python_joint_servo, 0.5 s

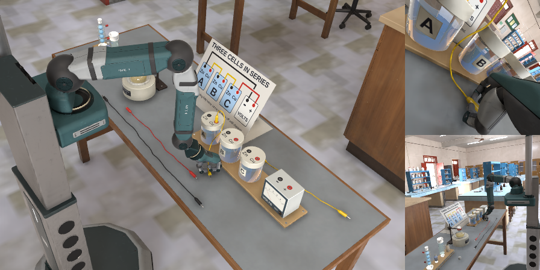R joints 32 75 108 -40 -5, 465 -243 -3, -2 -5 -100, 88 -48 1, 1, tips 18 34 105, 19 57 107, 7 43 72. Torso joints 827. Base. Camera -342 -1067 1293, 49 54 -69, 77 -64 5
arm.servo_j([0.567, 1.313, 1.876, -0.701, -0.088])
arm.gripper.move(0.001)
arm.move_thumb(0.018, 0.034, 0.105)
arm.move_index(0.019, 0.057, 0.107)
arm.move_middle(0.007, 0.043, 0.072)
torso.move(0.827)
base.move(0.000, 0.000, 0.000)

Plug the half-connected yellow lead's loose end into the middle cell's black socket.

arm.servo_j([0.532, 1.333, 1.897, -0.828, -0.609])
arm.gripper.move(0.002)
arm.move_thumb(0.018, 0.033, 0.106)
arm.move_middle(0.007, 0.043, 0.071)
